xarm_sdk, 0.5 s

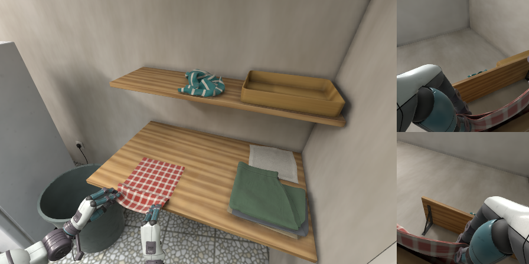R 605 -100 815, 92 34 -18, 16 8 98, 0, tips 21 47 155, 30 65 156, 5 62 154. L 607 96 813, 92 -36 -17, -14 10 -99, 0, tips 22 -46 154, 31 -64 155, 6 -61 154. Base. Camera 246 -393 1504, 78 26 -57, 33 -94 2
right.set_servo_cartesian([605.0, -100.2, 814.9, 100.2, 1.1, 110.4])
right.set_gripper_position(0)
right.move_thumb(21.4, 47.3, 154.7)
right.move_index(30.1, 64.9, 155.6)
right.move_middle(5.5, 62.4, 154.1)
left.set_servo_cartesian([607.3, 95.8, 812.6, -99.7, 2.0, -112.0])
left.set_gripper_position(0)
left.move_thumb(21.7, -46.0, 154.3)
left.move_index(30.6, -63.6, 155.2)
left.move_middle(6.2, -60.8, 154.1)
base.move(0.0, 0.0, 0.0)

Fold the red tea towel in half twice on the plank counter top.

right.set_servo_cartesian([630.5, -100.8, 886.2, 112.6, -3.3, 110.2])
right.set_gripper_position(2)
right.move_thumb(23.0, 70.0, 146.8)
right.move_index(28.9, 48.7, 149.5)
right.move_middle(6.0, 58.3, 152.0)
left.set_servo_cartesian([631.5, 96.2, 887.3, -111.9, -3.4, -111.6])
left.move_thumb(23.6, -67.8, 146.6)
left.move_index(29.1, -48.5, 149.5)
left.move_middle(6.8, -56.1, 152.0)
base.move(-0.1, 0.0, 0.0)
